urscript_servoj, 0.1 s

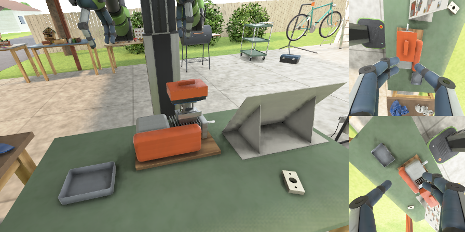R joints 3 21 115 -17 -98 -161, 575 -280 467, 0 0 -100, -86 50 0, 65, tips 0 -41 145, 12 40 146, -12 40 146. L joints -27 26 106 -17 -95 -160, 576 1 468, 0 0 -100, 100 0 0, 31, tips 0 25 146, 12 -24 147, -12 -24 147. Torso joints 806. Base. Camera 1210 -169 532, -84 15 -52, 21 98 -6
servoj([0.0539, 0.3654, 2.0009, -0.3006, -1.7191, -2.8142]) # right
rq_move(124) # right
set_thumb([0.000, -0.041, 0.145]) # right
set_index([0.012, 0.040, 0.146]) # right
set_middle([-0.012, 0.040, 0.146]) # right
servoj([-0.4753, 0.4618, 1.8444, -0.2978, -1.6605, -2.7939]) # left
rq_move(191) # left
set_thumb([0.000, 0.025, 0.146]) # left
set_index([0.012, -0.024, 0.147]) # left
set_middle([-0.012, -0.024, 0.147]) # left
set_torso([0.806])
set_base([0.000, 0.000, 0.0000])

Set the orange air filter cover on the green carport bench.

servoj([0.0548, 0.3696, 1.9886, -0.2993, -1.7141, -2.8126]) # right
rq_move(123) # right
set_thumb([0.000, -0.042, 0.145]) # right
set_index([0.012, 0.041, 0.146]) # right
set_middle([-0.012, 0.041, 0.146]) # right
servoj([-0.4735, 0.4666, 1.8310, -0.2963, -1.6547, -2.7930]) # left
rq_move(190) # left
set_base([-0.013, 0.002, 0.0012])
